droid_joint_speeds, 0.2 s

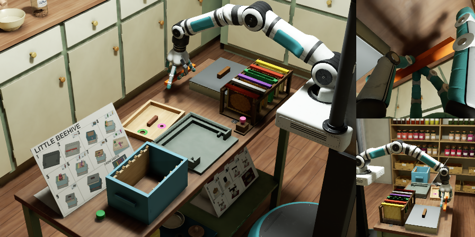R joints -1 62 58 0 53 1, 792 6 77, 12 0 -99, 99 -1 12, 14, tips 0 -16 145, 98 -32 141, 7 13 145, -7 13 145, -96 -31 143. Torso joints 691. Base. Camera -604 1850 1488, 49 -65 -58, -80 -60 0

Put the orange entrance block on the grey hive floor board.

[-0.21, -0.60, 0.92, -0.03, -0.32, 0.23, 1.00, 0.000, 0.000, 0.000, -0.024, 0.006, 0.014, 0.005, 0.000, 0.003, -0.005, 0.000, 0.000, 0.000, 0.000, 0.000, 0.000, 0.000, 0.000, 0.00]
